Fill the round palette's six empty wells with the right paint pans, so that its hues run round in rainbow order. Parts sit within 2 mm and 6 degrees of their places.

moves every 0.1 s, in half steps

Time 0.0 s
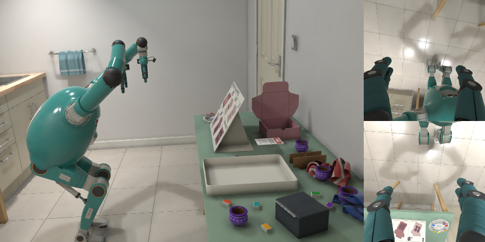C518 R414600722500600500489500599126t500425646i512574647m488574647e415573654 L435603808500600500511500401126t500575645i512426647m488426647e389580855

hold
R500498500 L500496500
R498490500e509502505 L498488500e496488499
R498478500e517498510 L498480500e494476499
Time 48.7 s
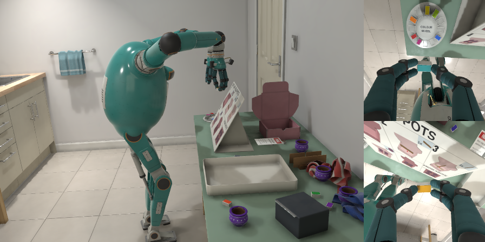C518 R544594659500600500544499410025t500478645i512520646m488520646e489534609 L538606766484599502498502400026t500522645i512479646m488479646e505539826

hold
hold
hold
hold
E504503
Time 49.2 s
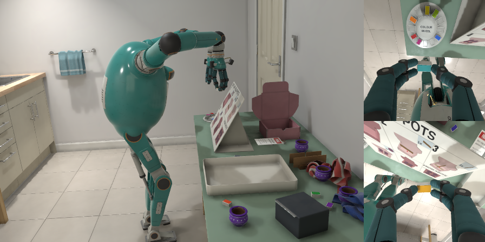C518 R544594659500600500544500410025t500478645i512520646m488520646e489534609 L538606766484599503498502400026t500522645i512479646m488479646e505539826

E524518
E555542
E585565
E601578
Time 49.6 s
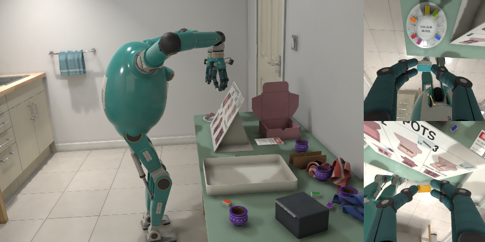C518 R544594659500600500544500410025t500478645i512520646m488520646e489534609 L538606766484599503498502400026t500522645i512479646m488479646e505539826

E597575
E572555
hold
hold
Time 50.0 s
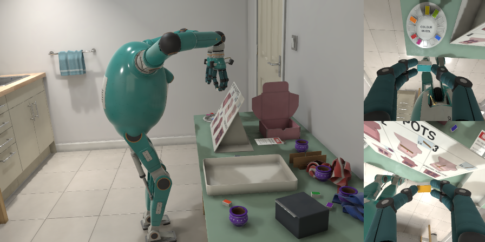C518 R544594659500600500544500410025t500478645i512520646m488520646e489534609 L538606766484599503498502400026t500522645i512479646m488479646e505539826

hold
hold
hold
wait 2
L512526501
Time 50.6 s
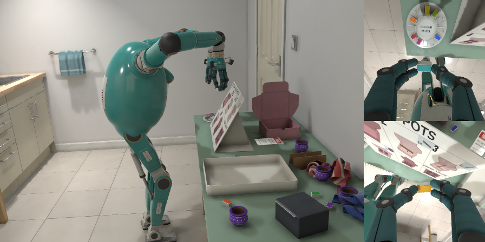C518 R544594659500600500544500410025t500478645i512520646m488520646e489534609 L538606766484599503498502400026t500522645i512479646m488479646e505539826

L525556500
L536586497
L542604497499500498500
L540616490
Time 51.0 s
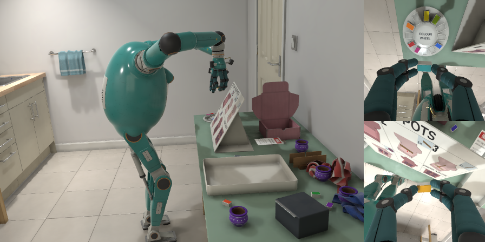C518 R544594659500600500544499410025t500478645i512520646m488520646e489534609 L546623765484599502499502400026t500522645i512479646m488479646e509550821

L535618478t500491497i500507498m500506499
L526612457499500498500t500490497i500508498m500507499
L518602441i500508497m500507498
L509580440
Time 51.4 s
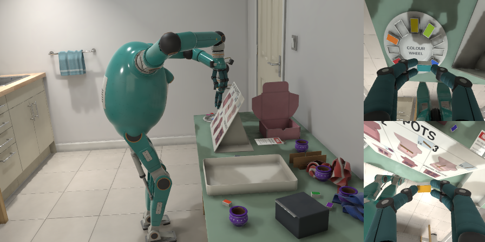C518 R544594659500600499544499410025t500478645i512520646m488520646e489534609 L552647757484599501499501400025t500521645i512479646m488479647e512567808

L501558449499500496500m500508498
L497540470m500507498
L497526489t500491497i500507498m500506498
L499512496t500493498i500505499m500505499
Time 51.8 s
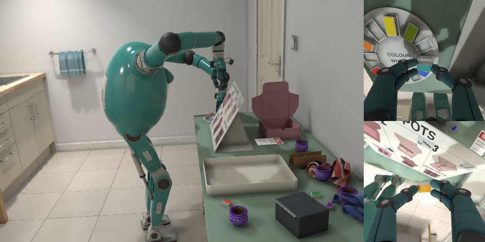C518 R544594659500600500544499410025t500478645i512520646m488520646e489534609 L551657750485599501499501400025t500521645i512479646m488479647e512573800

L501504498
hold
Li500506498
hold
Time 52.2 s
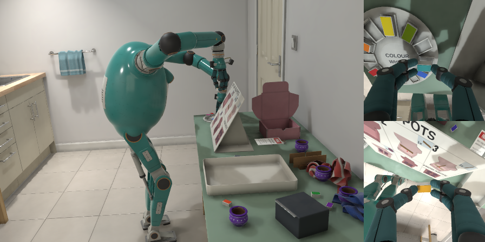C518 R544594659500600500544500410025t500478645i512520646m488520646e489534609 L552658750486599501499500400026t500521645i512479646m488479647e512574800

L501502498499500502500
L501502496
L502504494501502502500
L502506494501502504500
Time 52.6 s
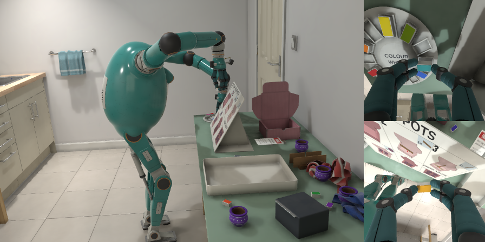C518 R544594659500600500544500410025t500478645i512520646m488520646e489534609 L552658749485599501499500400025t500521645i512479646m488479647e512574798

L499510496
L500510500
L500512500
L500512500
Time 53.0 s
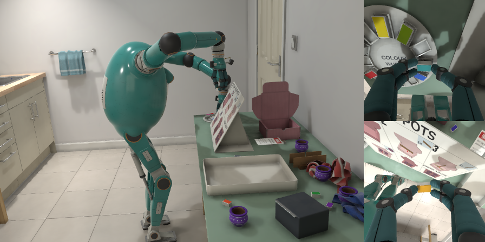C518 R544594659500600500544500410025t500478645i512520646m488520646e489534609 L552660749483598501498501400025t500521645i512479646m488479647e511576796

L500510500
L500508500
L500506500
hold
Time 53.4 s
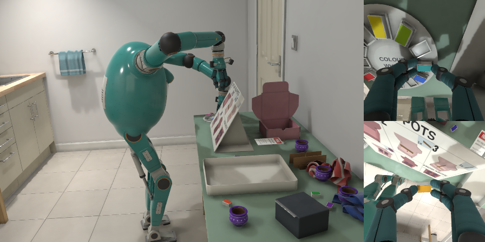C518 R544594659500600500544499410025t500478645i512520646m488520646e489533609 L552662748483599501498501400025t500521645i512479646m488479647e511577796

Lt500491497i500507499m500507498
Lt500490497m500508498
Lt500492498i500506499m500506498
Lt500498499i500502499m500502499
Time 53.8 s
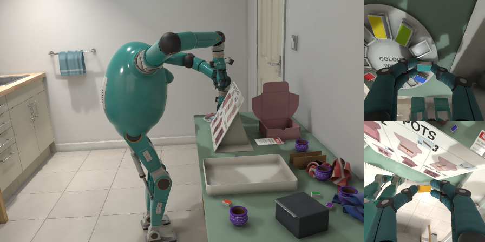C518 R544594659500600500544500410025t500478645i512520646m488520646e489534609 L552662748483599501498501400025t500521645i512479646m488479647e511577796

Lt500501500i500499500m500499500
Lt500502500i500498500m500498500
Lt500503500i500496500m500496500
hold
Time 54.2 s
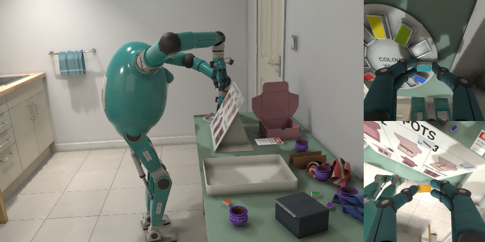C518 R544594659500600500544500410025t500478645i512520646m488520646e489534609 L552662748483599501498501400029t500524646i512478645m488477647e511577795

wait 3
Lt500501500i500500501m500499500
hold
hold
R493500527 L502490501
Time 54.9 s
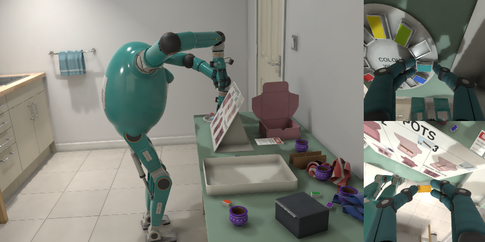C518 R544594659500600500544499410025t500478645i512520646m488520646e489534609 L552662748483599501498501400035t500526646i512475646m488474647e511578796

R485502558 L504480501
R479508588 L504470509
R476518607500498500500 L503464519m500501500
R478524616500488500500 L502456540502494501500
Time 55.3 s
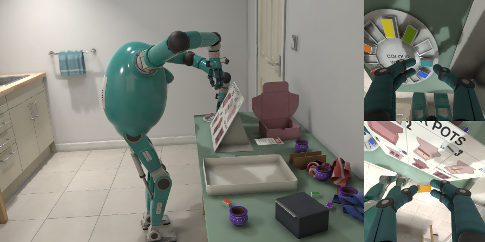C518 R540596677500600499544499410025t500478645i512520646m488520646e500533615 L553656751483599501498501400035t500526646i512475646m488474647e512574799

R479526619502480501500i500493498m500491497e590494567 L500450562502488499500
R483528620502472501500 L497442582503482497500
R487530619502466501500 L495436598503478497500e484442593
R492532616502460501500 L494432602503474497500e476440591
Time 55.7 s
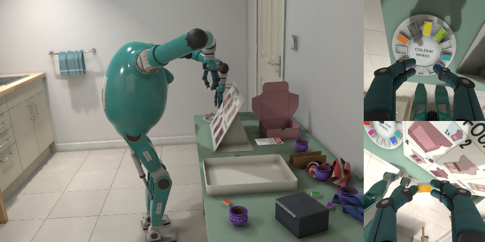C518 R537602704500600500562500421025t500478645i512520646m488520646e521532632 L552644768485599501511503401034t500526646i512475646m488475647e510563817

R499534614500454500500 L492432601502472499500e469444587
R508538612500448500500 L490432601502470499500
R517538610502446501500 L492424599505466495500
R522542605502444501500 L489424596505464495500
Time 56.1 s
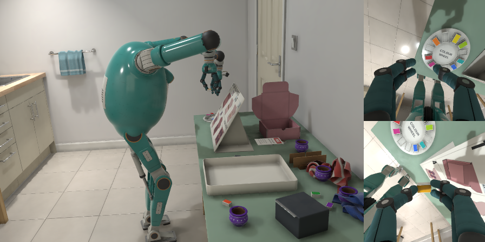C518 R538609726500600499584500446025t500478645i512520646m488520646e536537656 L551630787488599500531504405034t500526646i512475646m488475647e502550836

R529544601502442499500 L486424593503462497500
R539548595502442499500 L486420593503462495500
R546550591502444499500e516538589 L484418591503460495500
R552554584502446499500 L482416590503460497500
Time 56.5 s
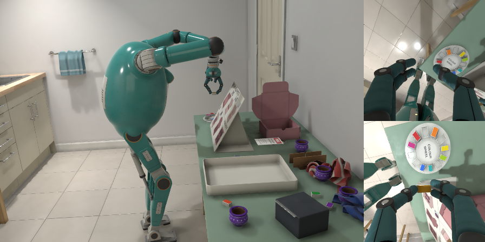C518 R547621750499600500600501492025t500478645i512520646m488520646e542546678 L548610811493600500560505420034t500526646i512475646m488475647e490540850

R556556579502450499500 L480416590503462497500
R556562571502454499500 L480418590502464494500
R557568565501456498500 L478418589502464494500
R553576557501460498500 L478422585501466496500e446466523
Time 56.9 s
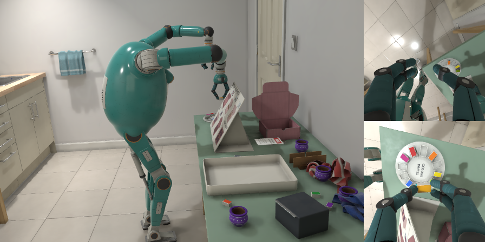C518 R559634766499600500596501528025t500478645i512520646m488520646e541559696 L543592831497600500581502441034t500526646i512475646m488475647e476532859

R545582547502464499500 L480428577501470496500
R535584532503470497500 L482444559501474498500
R524580519501478496500e477550541 L489462541501478498500
R515560506501488498500e483534526 L494482521502488499500
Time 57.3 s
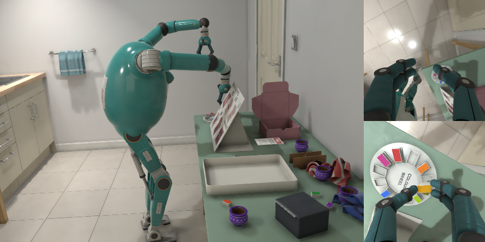C518 R566653774499600500587500549025t500478645i512520646m488520646e537572710 L540579844500600499591500459034t500526646i512475646m488475647e468528862

R506536500 L498494508502496501500
R502516499
R502504499501500498500 L501500498500500500500
hold
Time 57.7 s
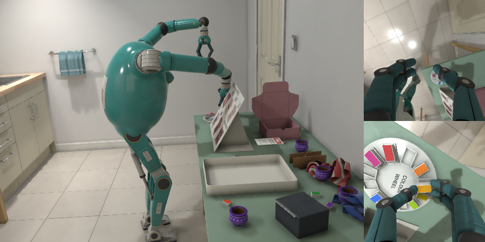C518 R567657774500600501586500551025t500478645i512520646m488520646e535575711 L539578845500600500592500460034t500526646i512475646m488475647e467527862

R500500500
R500502500
R502506501
R504510501
